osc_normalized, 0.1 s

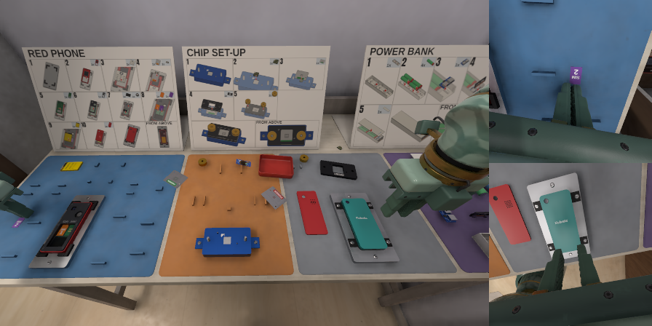R 361 -289 114, 0 0 -100, 2 -100 0, 21. L 408 544 13, 6 -1 -100, 18 98 0, 3. Base. Head 0 48. Camera 174 0 451, 67 0 -74, 0 -100 0

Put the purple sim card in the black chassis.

[0.000, 0.000, 0.000, 0.000, 0.000, 0.000, 0.62, -0.005, 0.001, 0.006, 0.000, 0.000, 0.000, 0.88, 0.000, 0.000, 0.000, 0.000, 0.000]
